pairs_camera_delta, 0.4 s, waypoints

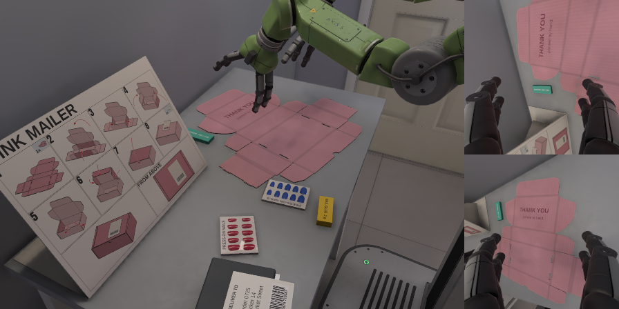R 169 -281 1128, -45 80 39, 51 -13 85, 126, tips 18 -74 147, 18 74 147, -18 74 147, -18 -74 147. L 23 -179 993, -38 50 78, 66 74 -16, 126, tips 18 74 147, 18 -74 147, -18 -74 147, -18 74 147. Base. Camera 612, 0 -80 -60

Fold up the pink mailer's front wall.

R: position x=+0 y=+0 z=-2 rotation rx=+0.1 ry=+0.0 rz=+0.0 thumb thumb_x=+0 thumb_y=+0 thumb_z=+0 index index_x=+0 index_y=+0 index_z=+0 middle middle_x=+0 middle_y=+0 middle_z=+0 ring ring_x=+0 ring_y=+0 ring_z=+0 | L: position x=+0 y=+0 z=-2 rotation rx=+0.2 ry=+0.0 rz=+0.0 index index_x=+0 index_y=+0 index_z=+0 middle middle_x=+0 middle_y=+0 middle_z=+0 | base forward=+22 left=-21 turn_left=-3.2
